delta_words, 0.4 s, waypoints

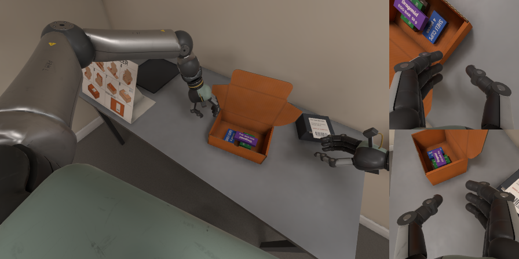R 448 515 280, -54 63 56, 72 1 69, 40, tips 0 -29 145, 23 28 147, 0 28 147, -23 28 147. L 54 557 489, 33 94 -10, -94 31 -15, 40, tips 0 30 145, 23 -28 147, 0 -28 146, -23 -28 147. Base. Head 24 54. Camera 690, 0 81 58, 100 0 0

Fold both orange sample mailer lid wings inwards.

R right 3 down 2 away 40 tipaway 1 ccw 2 tipleft 1 open 1t500499500i500500501m500500500r500500500 L left 23 up 10 away 11 tipnear 15 ccw 19 tipright 7 open 1t500501500i500500500m500500500r500500500 B500500500 E499500
